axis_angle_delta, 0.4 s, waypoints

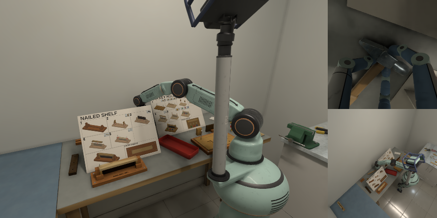R 588 305 15, -1 -3 -100, -99 17 1, 26, tips 0 -18 145, 32 3 146, -5 12 142. Base. Camera -516 678 634, 84 -41 -35, -44 -90 0

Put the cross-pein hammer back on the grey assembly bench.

position: 0.0 0.0 0.0; rotation: 0.93 -0.37 0.00 0.1; gripper: 3.3; thumb: 0.0 -0.5 0.0; index: 0.4 0.2 0.0; middle: -0.4 0.2 0.0
